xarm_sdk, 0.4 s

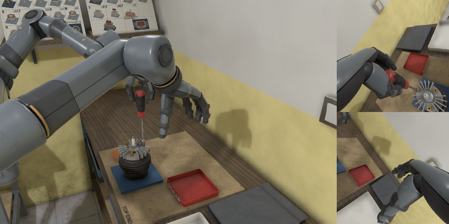R 514 -334 418, 0 1 -100, 94 35 0, 96, tips 17 -13 122, 29 106 123, 6 107 125, -18 107 121. L 547 14 351, 0 1 -100, -80 60 1, 40, tips 17 -18 124, 26 -75 125, 6 -75 125, -13 -40 66. Base. Camera 223 -862 738, 40 81 -43, 89 -45 -2
right.set_servo_cartesian([514.2, -334.2, 417.9, 179.8, -0.3, 110.6])
right.set_gripper_position(850)
right.move_thumb(16.9, -12.8, 121.9)
right.move_index(29.1, 106.0, 123.5)
right.move_middle(5.6, 107.1, 124.6)
right.move_ring(-18.0, 106.9, 121.1)
left.set_servo_cartesian([546.6, 13.9, 351.2, 179.5, 0.4, -126.9])
left.set_gripper_position(357)
left.move_thumb(16.8, -18.4, 123.7)
left.move_index(26.1, -75.0, 124.7)
left.move_middle(5.6, -75.4, 124.8)
left.move_ring(-13.1, -40.3, 65.7)
base.move(0.0, 0.0, 0.0)

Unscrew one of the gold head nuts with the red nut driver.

right.set_servo_cartesian([514.6, -335.1, 417.6, 179.8, -0.3, 110.6])
right.move_thumb(16.8, -12.7, 121.9)
right.move_index(29.1, 105.9, 123.5)
right.move_middle(5.6, 107.0, 124.6)
right.move_ring(-18.0, 106.8, 121.1)
left.set_servo_cartesian([548.1, 12.6, 350.6, 179.6, -0.3, -169.8])
left.set_gripper_position(219)
left.move_thumb(16.8, -25.4, 123.7)
left.move_index(25.5, -69.3, 124.3)
left.move_middle(5.6, -68.4, 124.8)
left.move_ring(-13.2, -40.2, 66.3)
